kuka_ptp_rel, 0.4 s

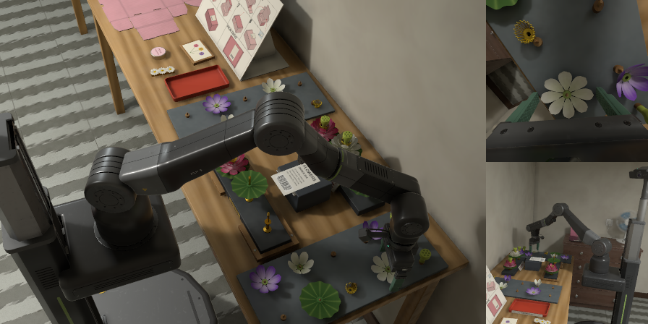R joints 24 67 49 0 64 -7, 657 -332 833, 0 0 -100, 29 96 0, 104. Torso joints 466. Base. Camera 65 -868 2060, 23 61 -76, 94 -34 0

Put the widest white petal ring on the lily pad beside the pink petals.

PTP_REL {A1 0.06, A2 0.10, A3 -0.18, A4 0.03, A5 0.18, A6 -0.06}
GRIP(83.8)
